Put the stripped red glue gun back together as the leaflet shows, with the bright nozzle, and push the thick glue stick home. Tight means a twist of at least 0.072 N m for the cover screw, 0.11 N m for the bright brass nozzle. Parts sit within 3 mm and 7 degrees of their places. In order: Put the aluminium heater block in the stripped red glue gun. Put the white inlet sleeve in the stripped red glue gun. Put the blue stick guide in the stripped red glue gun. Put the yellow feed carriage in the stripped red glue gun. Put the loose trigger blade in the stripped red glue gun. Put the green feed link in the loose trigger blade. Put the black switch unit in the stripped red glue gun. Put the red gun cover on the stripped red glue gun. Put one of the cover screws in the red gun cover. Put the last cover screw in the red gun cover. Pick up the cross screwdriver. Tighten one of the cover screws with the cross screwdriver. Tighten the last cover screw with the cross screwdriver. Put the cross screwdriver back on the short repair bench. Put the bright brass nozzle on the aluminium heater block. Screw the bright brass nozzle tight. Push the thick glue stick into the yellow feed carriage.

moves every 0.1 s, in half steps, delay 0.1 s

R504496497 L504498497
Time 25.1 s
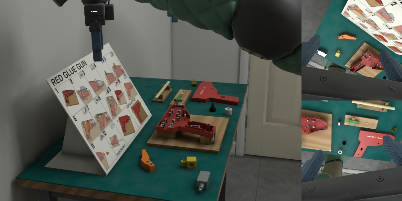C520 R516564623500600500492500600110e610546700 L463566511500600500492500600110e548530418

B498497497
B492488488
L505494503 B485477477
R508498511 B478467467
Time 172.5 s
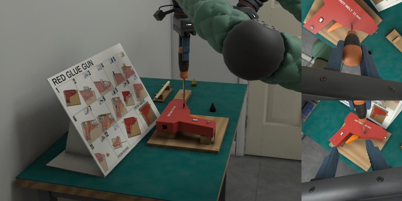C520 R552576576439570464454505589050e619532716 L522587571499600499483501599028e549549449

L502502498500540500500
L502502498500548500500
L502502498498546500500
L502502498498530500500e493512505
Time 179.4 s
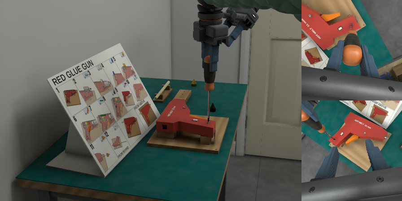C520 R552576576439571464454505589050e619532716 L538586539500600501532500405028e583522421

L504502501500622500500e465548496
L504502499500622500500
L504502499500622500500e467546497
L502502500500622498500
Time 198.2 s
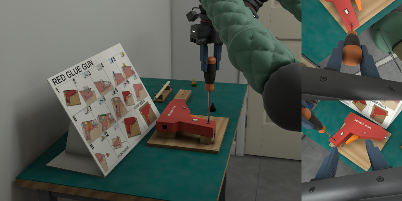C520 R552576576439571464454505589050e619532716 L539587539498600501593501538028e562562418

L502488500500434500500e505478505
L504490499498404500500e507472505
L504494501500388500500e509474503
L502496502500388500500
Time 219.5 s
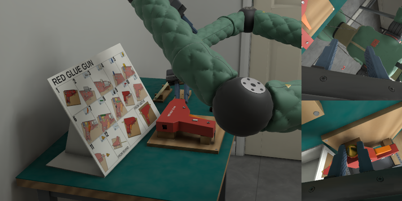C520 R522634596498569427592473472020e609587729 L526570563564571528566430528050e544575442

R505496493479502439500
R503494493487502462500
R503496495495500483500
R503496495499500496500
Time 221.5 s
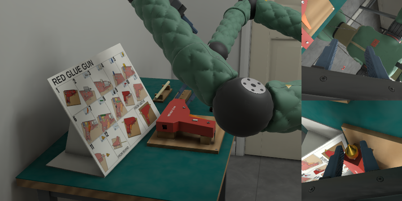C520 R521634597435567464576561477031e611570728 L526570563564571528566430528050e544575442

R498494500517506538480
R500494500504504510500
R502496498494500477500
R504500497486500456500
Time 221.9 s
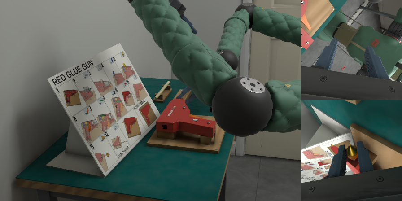C520 R521634597425559471565573480020e609581728 L526570563564571528566430528050e544575442

R504500499483500446500
R504500497482500440500e488488488
R504498497481500438500e480528491
R506498497479502435500e472554489
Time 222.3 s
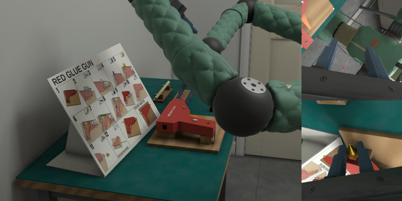C520 R521634597453580463588539474020e608574727 L526570563564571528566430528050e544575442

R506498497475502427500
R508498497475500423500
R507496495473500415500
R507494495472500409500
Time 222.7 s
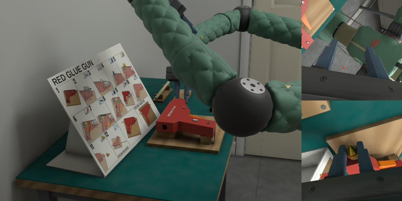C520 R522634597506584446593475472020e601585723 L526570563564571528566430528050e544575442

R507494495474500417500
R506496497479502437511
R504496497495502483500
R502498498509500531500
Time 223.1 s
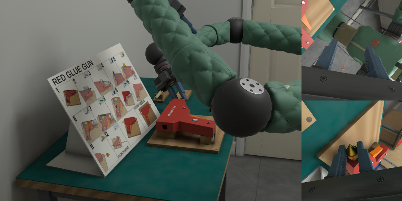C520 R523634596540565435572434478026e594594718 L525570563564571528566430528050e544575442

R500498500522500569500e528452522
R496502503530502590500
R494498503530502594500
R494498503527500585500
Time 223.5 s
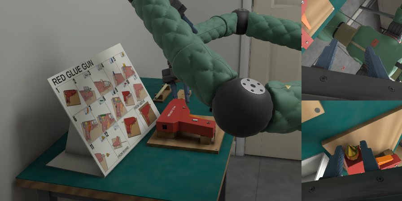C520 R522634596500585448594482471031e600586723 L526570563564571528566430528050e544575442

R494496501523500577500
R494496501522500569500e518470509
R496496501521500563500
R498494500519500564500
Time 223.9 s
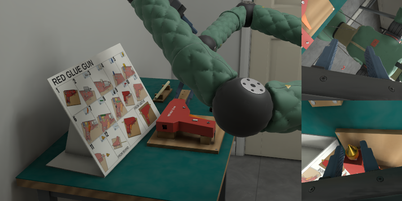C520 R521634597454580462589538473031e607578727 L526570563564571528566430528050e544575442

R498496502519500562500e501534508
R498494502516500556500
R498492498513500542480
R500496498504500511500
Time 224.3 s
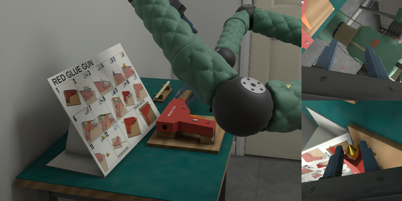C520 R521634597425559470565573480031e609582729 L526570563564571528566430528050e544575442

R502498498495500481500e495480493
R504500499487500458500
R506502497482500442500
R504500497481502436500e486492490
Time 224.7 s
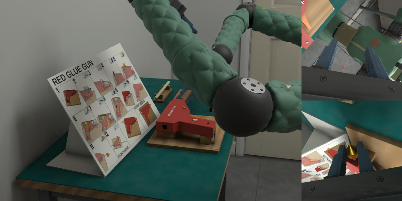C520 R521634597436569467576560477020e609580728 L526570563564571528566430528050e544575442

R504500497481502434500e476534488
R506500497478500431500e472558489
R508500497475500425500
R508498497474502417500
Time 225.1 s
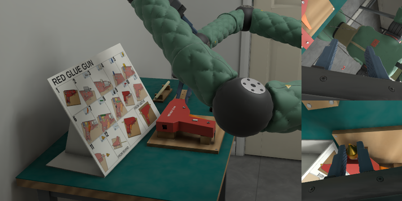C520 R522634597476586456595512471020e606583727 L526570563564571528566430528050e544575442

R508496497473502411500
R507496495473500411500
R508494497474500421500
R506494497482500440500
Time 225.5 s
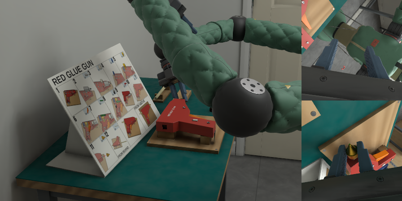C520 R523634596529574439582448475020e597593721 L526570563564571528566430528050e544575442

R504496497490500467500
R504496497
R504498499500502498500
hold
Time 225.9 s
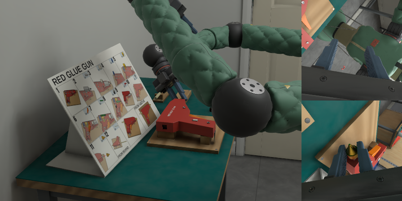C520 R523634596543562435569431479020e593599717 L526570563564571528566430528050e544575442

R502498500
hold
R502498498501500506511
R502498498508500525500
R500500500516500548500e512466510
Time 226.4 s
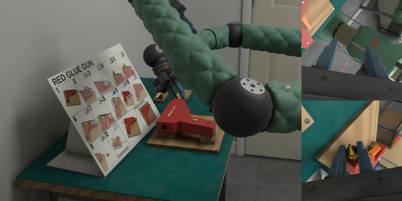C520 R523634596542563434570431479020e594599718 L526570563564571528566430528050e544575442

R496500501523500575500
R496498501528500591500
R496496503528500591500
R496496503526500581500e532464523
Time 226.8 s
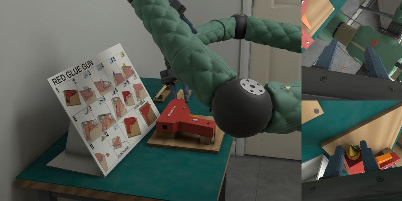C520 R522634596505584446593476472031e600590723 L526570563564571528566430528050e544575442

R494498501523500575500
R494496501522500571500e518476511
R496498501522500567500
R496494501519500564500e505510503
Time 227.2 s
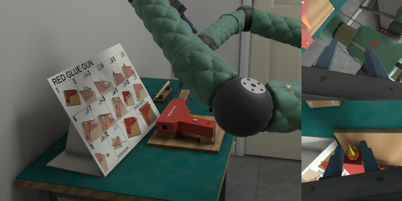C520 R521634597457581461590534473031e607582728 L526570563564571528566430528050e544575442

R498494500519500562500
R498492500515500552500
R500494500510500537480
R500496500501502506500
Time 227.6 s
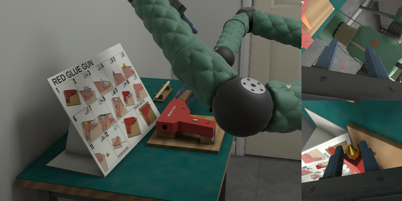C520 R521634597426560470567572480031e609587729 L526570563564571528566430528050e544575442

R502498498494500475500e495476497
R504500497486500452500
R504500497482500440500
R506500497479502437500e484508489
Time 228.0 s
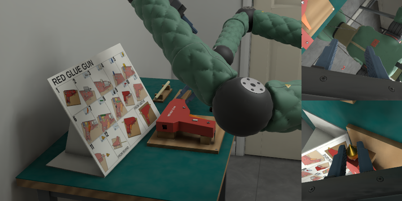C520 R521634597434568468575562477020e609584729 L526570563564571528566430528050e544575442

R506498497479502435500e476558490
R506498497478500429500
R506498497475500425500
R507496495474500419500
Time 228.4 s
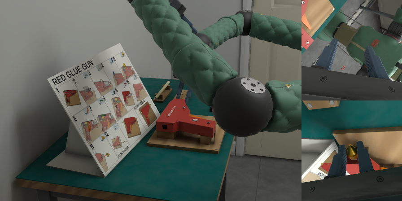C520 R522634597473586456595515471020e605589727 L526570563564571528566430528050e544575442

R507496495472500407500
R507494495472500407500
R507496495475502425500
R506496497484502456511
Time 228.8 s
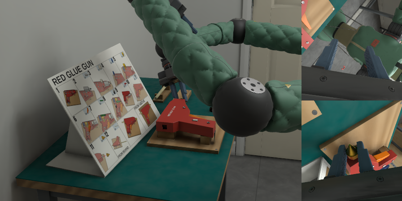C520 R523634596526576440584451475020e596597720 L526570563564571528566430528050e544575442

R504498497500500502500
R500500498516500546500
R498500500526502579500e531450527
R496498503528502591500
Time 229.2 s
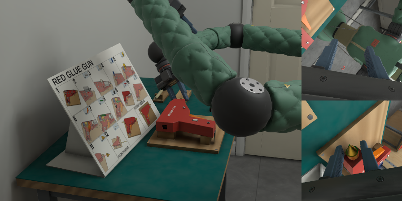C520 R523634596524577440585454474031e598596721 L526570563564571528566430528050e544575442

R494496503528500591500
R494498503526500583500
R494498503523500575500
R496496501522502571500e518482513
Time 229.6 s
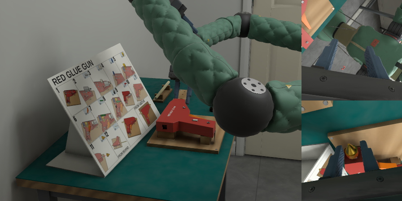C520 R522634596476586455595511471031e604589726 L526570563564571528566430528050e544575442

R498496500522502567500
R498494500522500567500e505516503
R498496500518500560500
R498492498515500550500
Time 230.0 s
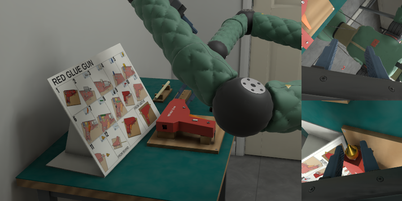C520 R521634597436570468577559476031e608588729 L526570563564571528566430528050e544575442

R500494500506500525480
R500496500497500494500e498492498
R502500500490500465500
R504500497485500446500
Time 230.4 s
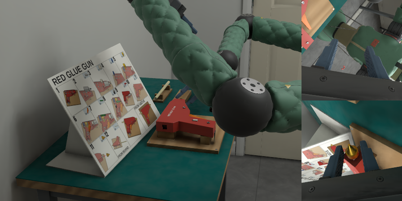C520 R520634597424558471565574480028e609592730 L526570563564571528566430528050e544575442

R504500497481500436500e484500487
R505500495478500431500e475548484
R505500495475500427500e468558481 Le495508507
R505498495474500421500
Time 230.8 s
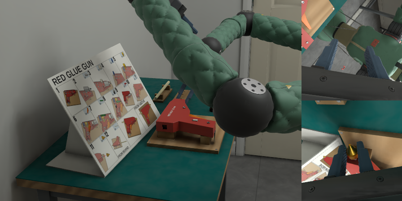C520 R521634597455581462589536473020e607591728 L526570563564571528566430528050e544576442

R507498495474500419500
R509496494473500411500
R507496495470500406500
R505494495474500419500
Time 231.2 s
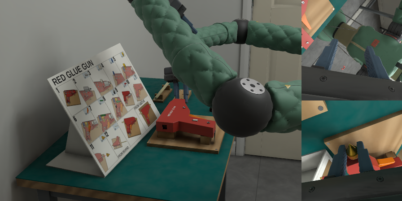C520 R522634597507584446592474472020e599598723 L526570563564571528566430528050e544575442

R505496495479502435500
R505496495490502463500
hold
hold
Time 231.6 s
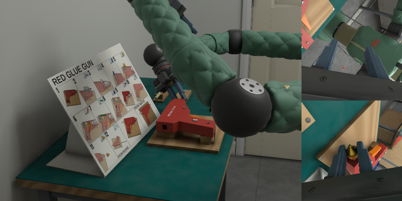C520 R523634596543562434569431479020e593607717 L526570563564571528566430528050e544575442

hold
hold
R502498498506500523511e500484502
R500500498514500548500
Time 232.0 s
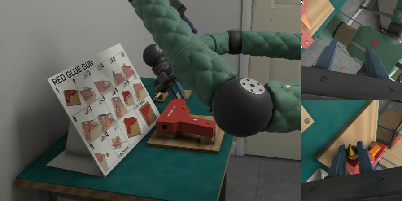C520 R523634596543562434569430479020e593607717 L526570563564571528566430528050e544575442

R500500498522500571500
R496500501527500587500
R494498503528500593500
R494498503527500589500e535470528
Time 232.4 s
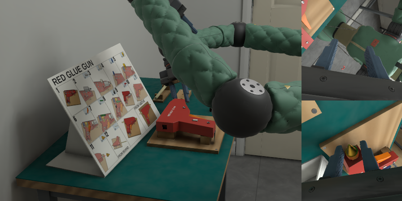C520 R522634596508583445592472472031e599599722 L526570563564571528566430528050e544576442

R496496501526500581500
R496496503523500575500e523476514
R496496501522500571500
R496494501522500569500
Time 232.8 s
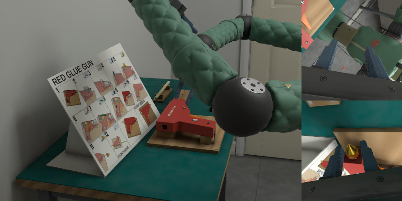C520 R521634597457581461590534473031e606592728 L526570563564571528566430528050e544575442

R498494500519500562500e505532505
R498494500515500552500
R500494498508502533480
R500496498500502498500
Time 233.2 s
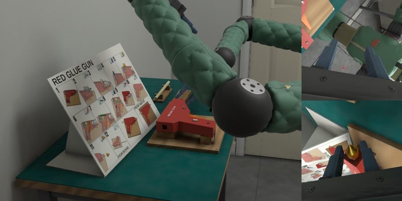C520 R521634597425559470565573481031e609596730 L526570563564571528566430528050e544576442

R502500500491500469500
R504500499485500450500e493462493 Le495504509
R504500499481500436500e486488490 Le495502509
R506498497478500429500e475538482
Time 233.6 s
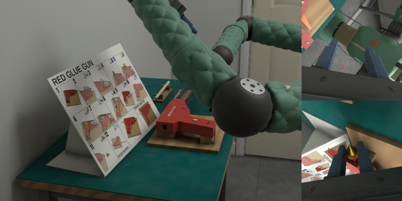C520 R521634597435568468576561477020e608593729 L526570563564571528566430528050e544576442

R506498497475500423500e468556479 Le495508507
R508498497474500419500
R507496495473500415500
R509496494473500411500
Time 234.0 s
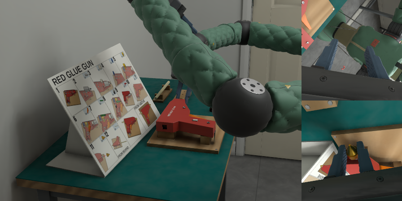C520 R522634597479586454595508471020e603599726 L526570563564571528566430528050e544575442

R510494496470500408500
R506494497474500419500
R506494497481500436511
R504494497495500481500
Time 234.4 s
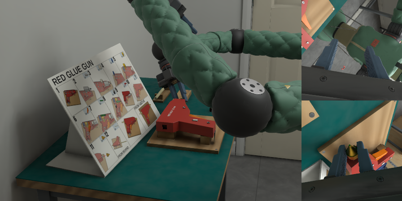C520 R523634596532572438580444476020e595608718 L526570563564571528566430528050e544575442

R502498498508502525500
R500500500519502564500e520464521
R498500502527500585500
R496498503530500594500
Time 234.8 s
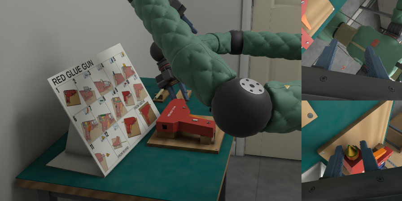C520 R523634596524576440584453474031e596607720 L526570563564571528566430528050e544575442

R494498501528500593500
R492496501527500587500
R494496503524502579500e523484518
R496496503523502575500e519488515
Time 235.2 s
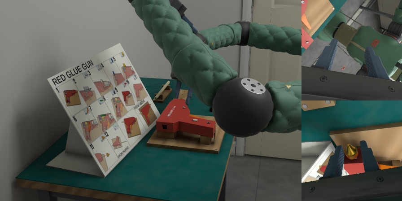C520 R521634596469585457594521472031e604599726 L526570563564571528566430528050e544575442

R498494500523500573500
R498492498519500564500
R498494500515500550500
R498494500508500525480
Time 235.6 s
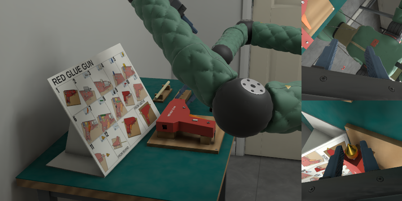C520 R521634597429563469570568478031e608600729 L526570563564571528566430528050e544576442

R500498500499500492500e496490499
R502500498490500463500e491472495
R504500497482500444500
R506500497478500433500e482490487
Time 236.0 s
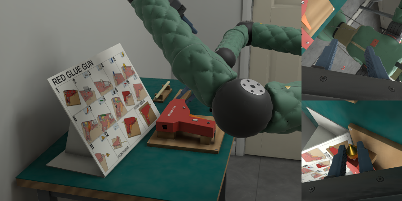C520 R520634597430564469571567479020e608600729 L526570563564571528566430528050e544576442

R506500497477502427500e475518484
R506500497477500423500 Le497504507
R506498497474500417500
R507498495473502415500
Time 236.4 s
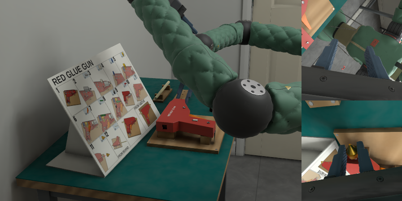C520 R521634597470585457594519472020e604599726 L526570563564571528566430528050e544576442

R509496494472502409500
R507496495472500409500
R505494495475500423500
R506494497483502446500
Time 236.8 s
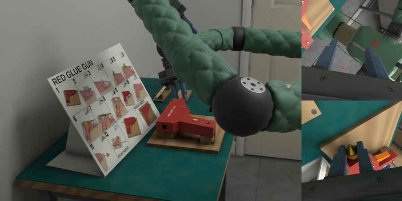C520 R523634596525576441584452474020e596606719 L526570563564571528566430528050e544575442

R506496497491502471500
R504496497496500490500
hold
R502498498
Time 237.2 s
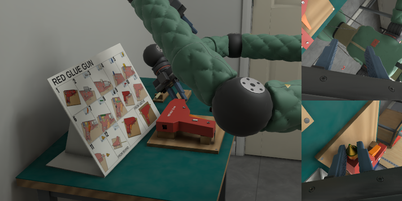C520 R523634596543562434569431479020e593611716 L526570563564571528566430528050e544575442

R502498498501500506511
R502500498506500523500
R500500498514500546500
R498500500522500571500
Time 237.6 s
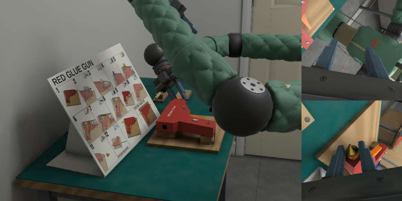C520 R523634596539566436573436478031e594610717 L526570563564571528566430528050e544575442

R496498503527500587500
R494498503528500593500e536458532 Le494508511
R494498503528502591500
R494496503527502585500
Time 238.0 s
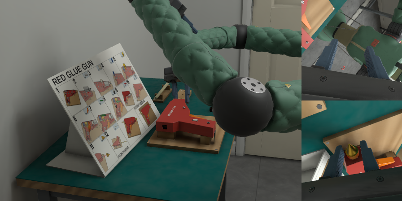C520 R522634596493586450595491471031e601601724 L526570563564571528566430528050e544575442

R496496503523500577500e521486519
R496496501523500573500
R496494501522500571500
R498494500519500562500
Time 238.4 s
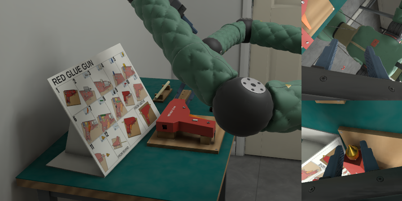C520 R521634597444575465583550475031e607598729 L526570563564571528566430528050e544575442

R498492500514500548480e505534503
R500494498505500519500e497514496
R502498498496500487500
R502500498489500457500
